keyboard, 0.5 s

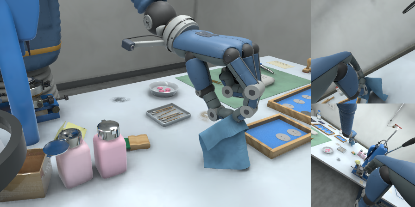R -444 92 782, 0 100 0, 55 0 -84, 154, tips 26 -17 196, 37 167 199, 7 168 200, -22 168 194. L 169 247 431, 35 84 -41, -55 54 64, 0, tips 30 -63 175, 33 -88 178, 11 -72 101, -19 -69 90. Camera 346, 1 44 90, 100 -3 0

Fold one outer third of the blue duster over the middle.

L> a27 f25 w36 i10 j9
